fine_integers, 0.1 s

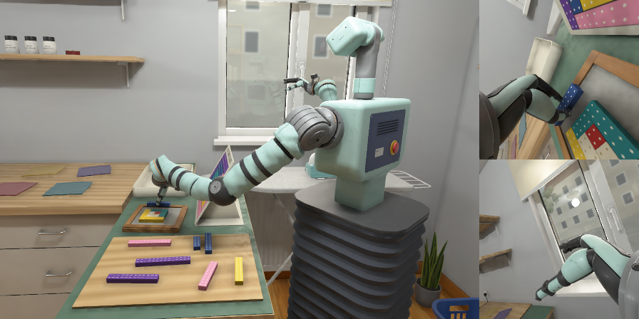R 515 -228 499, 74 64 -19, 66 -65 38, 81, tips 13 -10 103, 18 89 104, 3 90 105. L 581 420 51, 21 24 -95, -75 66 1, 9, tips 13 -25 104, 13 -54 106, 6 -38 53. Base. Camera -496 944 551, 72 -64 -27, -66 -75 2
51536,-22765,49878,-19426,-12053,-18543,8060,1260,-1033,10330,1784,8897,10428,338,8962,10529,58081,42025,5126,-11671,25923,2001,862,1279,-2456,10428,1264,-5356,10551,561,-3800,5274,0,0,0

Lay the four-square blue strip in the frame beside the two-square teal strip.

51490,-22735,49900,-19418,-12058,-18549,8060,1258,-1031,10331,1785,8896,10429,337,8960,10529,58083,42019,5025,-11630,25875,2040,0,1386,-3841,10031,1480,-3981,10128,557,-3749,5336,-3,1,-1
